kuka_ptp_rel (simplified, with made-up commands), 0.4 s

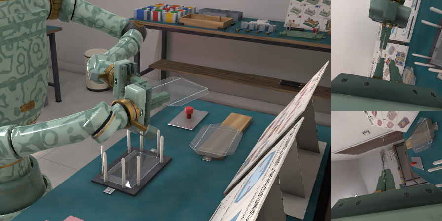R joints 48 14 -28 76 120 -58 42, 618 -2 210, 31 95 0, -8 2 -100, 0. L joints 74 36 -97 121 -3 -82 30, 548 49 197, 94 -33 -8, -7 2 -100, 16. Torso joints 301. Base. Camera 983 -849 583, -36 84 -41, 92 40 2

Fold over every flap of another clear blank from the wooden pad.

R: PTP_REL {A1 0.01, A2 -0.01, A3 0.03, A4 -0.06, A5 0.05, A6 -0.05, A7 -0.03}
L: PTP_REL {A1 2.33, A2 -1.79, A3 2.38, A4 -1.35, A5 4.19, A6 0.80, A7 -2.48}
